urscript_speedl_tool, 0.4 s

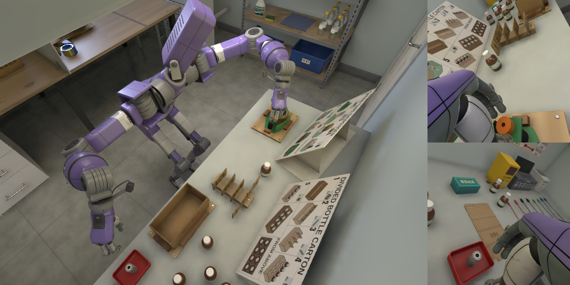R -330 758 185, 0 100 0, -3 0 -100, 40, tips 15 20 125, 23 74 125, 6 74 125, -10 40 66. L 261 830 762, 0 100 1, 16 -1 99, 32, tips 15 -23 124, 24 -70 125, 7 -70 125, -10 -41 64. Base. Camera 935, -3 81 59, 100 3 0

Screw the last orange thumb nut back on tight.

speedl(in_tool([0.000, 0.000, 0.000, 0.00, 0.00, 0.00]), a=5) # right
rq_move(150) # right
set_thumb([0.000, 0.000, 0.000]) # right
set_index([0.000, 0.000, 0.000]) # right
set_middle([0.000, 0.000, 0.000]) # right
set_ring([0.000, 0.000, 0.000]) # right
speedl(in_tool([0.004, -0.002, 0.000, -0.02, 0.00, -1.71]), a=5) # left
rq_move(171) # left
set_thumb([-0.002, 0.001, 0.003]) # left
set_index([0.000, 0.000, 0.000]) # left
set_middle([0.000, 0.000, 0.000]) # left
set_ring([0.000, 0.001, 0.003]) # left
set_base([0.000, 0.000, 0.000])
